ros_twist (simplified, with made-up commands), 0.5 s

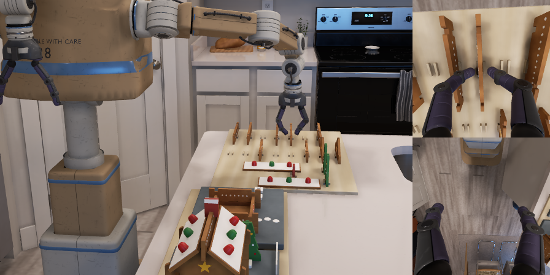R 347 7 290, 0 0 -100, 0 100 0, 126, tips 0 -74 146, 0 74 147. L -259 656 39, -14 0 -99, 1 100 0, 21, tips 0 19 146, 0 -19 147. Base. Camera 1588 616 604, -94 -13 -30, -13 99 -2

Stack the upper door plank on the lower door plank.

right_twist: {linear: {x: 0.000, y: 0.000, z: 0.000}, angular: {x: 0.00, y: 0.00, z: 0.00}}
right_gripper: {position: 0.126}
right_thumb: {thumb_x: 0.000, thumb_y: 0.000, thumb_z: 0.000}
right_index: {index_x: 0.000, index_y: 0.000, index_z: 0.000}
left_twist: {linear: {x: 0.000, y: 0.000, z: 0.000}, angular: {x: 0.00, y: 0.00, z: 0.00}}
left_gripper: {position: 0.004}
left_thumb: {thumb_x: 0.000, thumb_y: -0.019, thumb_z: 0.000}
left_index: {index_x: 0.000, index_y: 0.018, index_z: 0.000}
cmd_vel: {linear: {x: 0.000, y: 0.000}, angular: {z: 0.000}}
